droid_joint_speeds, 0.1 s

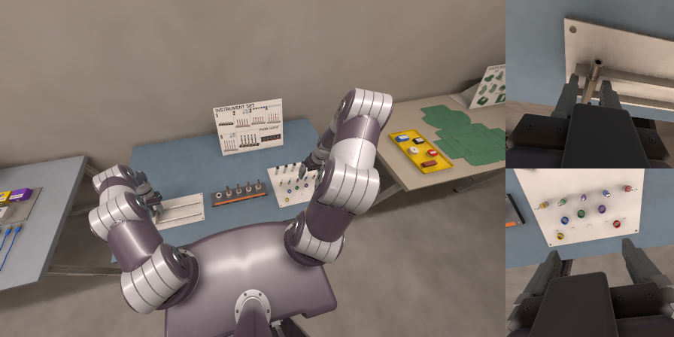R joints 34 25 33 99 0 23 -34, 358 -385 189, -1 0 -100, 2 -100 0, 94. L joints 27 75 22 52 -13 53 -17, 398 405 22, -40 -1 -92, 1 -100 0, 34. Torso joints 856. Base. Camera 11 -16 890, 53 -12 -84, -23 -97 0

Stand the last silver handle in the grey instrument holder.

[0.00, 0.00, 0.00, 0.00, 0.00, 0.00, 0.00, 0.00, -0.01, -0.01, 0.01, 0.01, -0.04, -0.01, 0.05, 1.00, 0.000, 0.000, 0.000, 0.00]
